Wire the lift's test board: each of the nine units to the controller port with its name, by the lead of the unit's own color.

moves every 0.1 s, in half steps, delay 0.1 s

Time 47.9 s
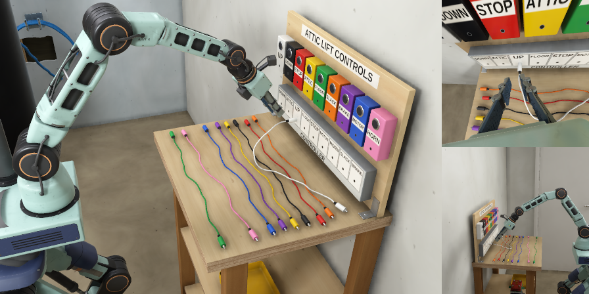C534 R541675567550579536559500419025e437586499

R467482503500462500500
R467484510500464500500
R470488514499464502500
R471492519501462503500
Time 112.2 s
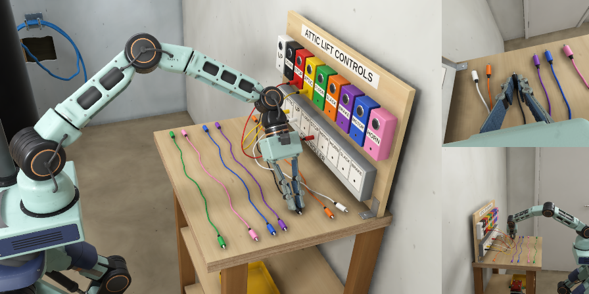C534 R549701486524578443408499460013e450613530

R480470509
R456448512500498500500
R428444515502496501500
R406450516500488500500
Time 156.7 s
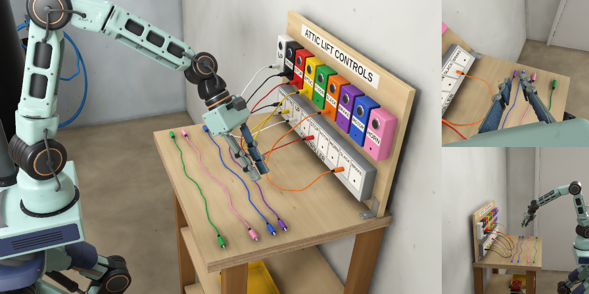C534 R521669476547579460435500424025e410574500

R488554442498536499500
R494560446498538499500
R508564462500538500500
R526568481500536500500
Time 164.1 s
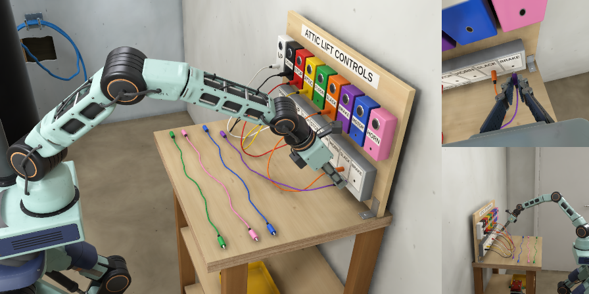C534 R575684488558579520533500405013e452600466

R512500503
R509500504
R512500503501500498500
R517500504501498498500
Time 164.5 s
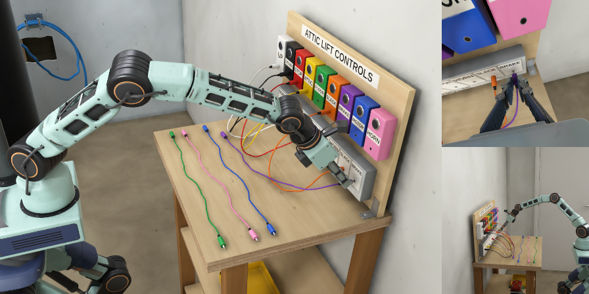C534 R579684489558579519531500405013e454602468

R520500506500496496500
R528500509502496494500
R531502511502498494500
R527500510502500494500
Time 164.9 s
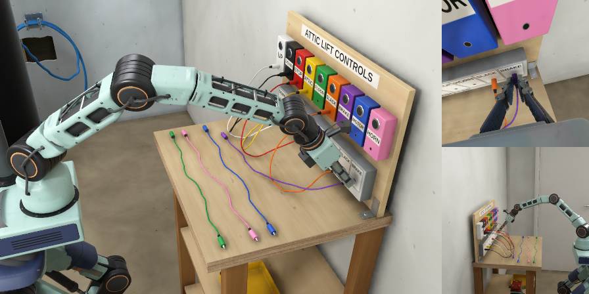C534 R581684490558579520533500406013e456605468

hold
hold
hold
R509498504500500496500
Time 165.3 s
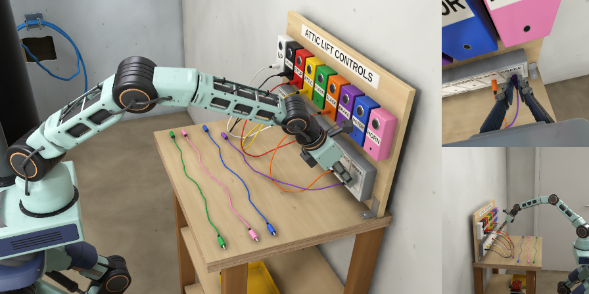C534 R582684490558579520533500406013e457605468

R498498499500500500500
R496498500
hold
hold
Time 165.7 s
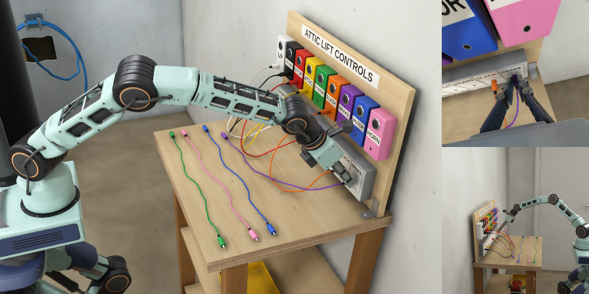C534 R582684490558579520533500406013e457604468

hold
hold
R496498500500500500512
hold
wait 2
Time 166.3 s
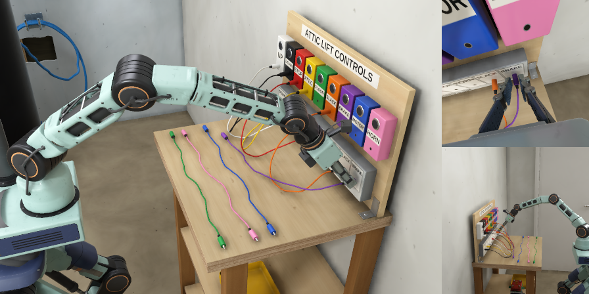C534 R581684490558579520533500406025e456604468

R486490496
R462468489
R435448486500496500500
R418442487499492502500
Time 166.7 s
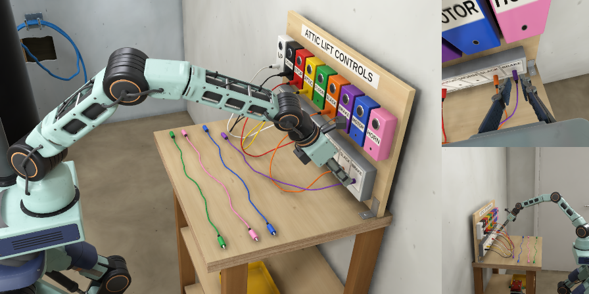C534 R575679488558579520533500406025e452600467

R409444493499484502500
R402448503500476500500e418452461
R399456516501470503500
R399464527501466503500
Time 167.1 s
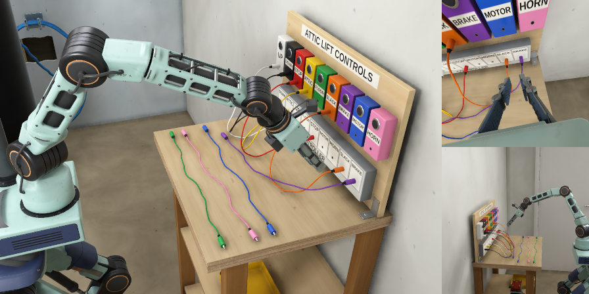C534 R555668487556578527545499411025e435587461

R401474543501464503500
R404484552501464503500
R406492563502464501500
R412500569502464501500
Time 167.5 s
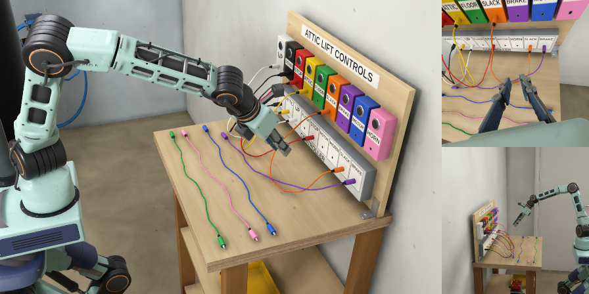C534 R534662497546579540566499425025e420580458

R417506577501464503500
R422512583501464503500
R426518585502464501500
R428522585502464501500
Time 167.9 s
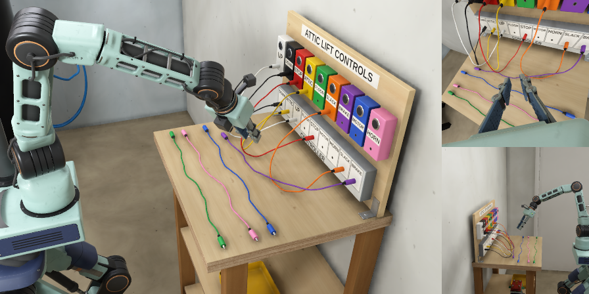C534 R517664514534579551583500444025e413577459

R433524585500464500500
R433524588499464502500
R433526588501466503500
R437528586502466501500
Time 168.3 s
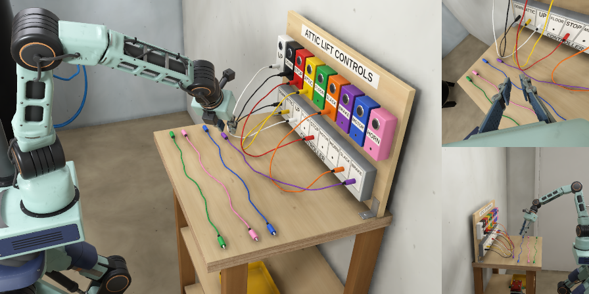C534 R502669532520579558595500468025e414578459

R437532586502466501500
R442532586500466500500
R443538587500466500500
R449544586502468501500
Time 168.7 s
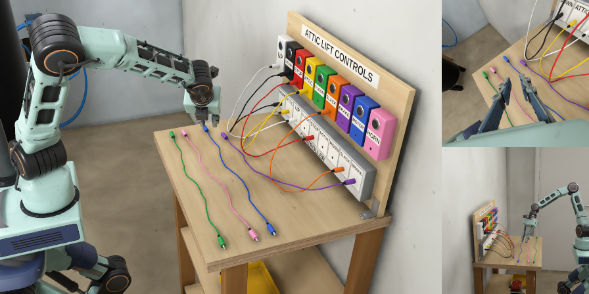C534 R488676551504579561600500493025e422581460

R464556581502468501500
R489568572500470500500
R523566560500478500500
R556548546
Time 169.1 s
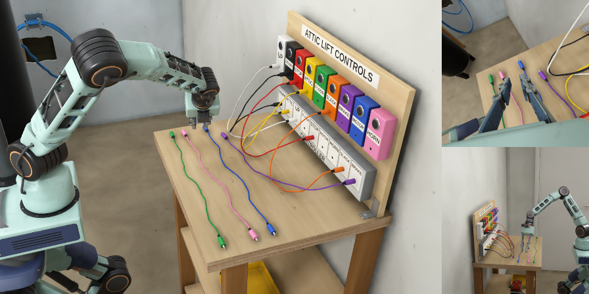C534 R483689568489579561599501517025e440589465

R569528530
R567512517
R554502509
R539498506
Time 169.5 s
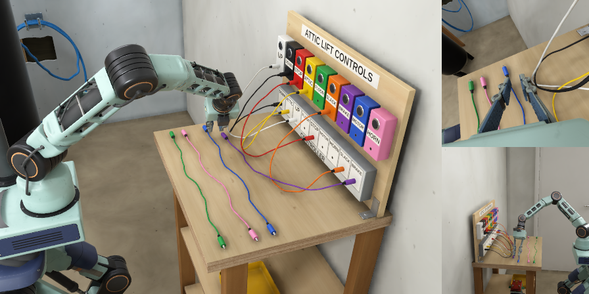C534 R497695574487579560598501519025e453600472

R522498502
R509498501
hold
hold
